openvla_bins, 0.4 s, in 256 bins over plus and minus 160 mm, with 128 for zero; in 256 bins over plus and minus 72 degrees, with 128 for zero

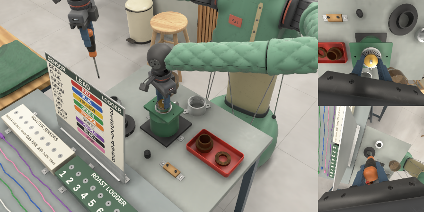R -227 -217 1031, 6 69 72, 17 -72 68, 29. L 16 -16 1169, 6 68 73, -54 -59 60, 36. Camera 989, -5 -69 -72

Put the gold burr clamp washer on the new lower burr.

128 128 128 128 128 128 54 128 125 125 128 127 127 135
